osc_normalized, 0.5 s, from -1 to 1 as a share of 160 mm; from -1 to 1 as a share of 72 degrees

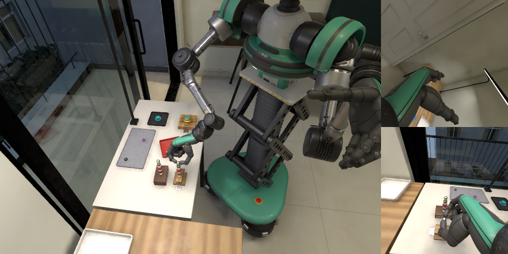R 531 3 109, 46 26 -85, 49 -87 0, 2, tips 18 33 107, 19 57 109, 7 43 69, -10 41 61, -22 40 55. L 476 416 612, 95 -30 6, -30 -90 31, 96, tips 15 12 123, 21 -106 124, 4 -106 125, -13 -107 122, -28 -104 102. Camera 821 504 912, -41 -56 -72, -78 62 -4

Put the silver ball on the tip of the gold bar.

[-0.001, -0.005, 0.005, 0.004, 0.006, -0.316, 0.99, 0.000, 0.000, 0.000, 0.000, 0.000, 0.000, 0.000, 0.000, 0.000, 0.000, 0.000, 0.000, 0.000, 0.000, 0.000, 0.000, 0.000, 0.000, 0.000, 0.000, 0.000, -1.00, 0.000, 0.000, 0.000, 0.000, 0.000, 0.000, 0.000, 0.000, 0.000, 0.000, 0.000, 0.000, 0.000, 0.000, 0.000]
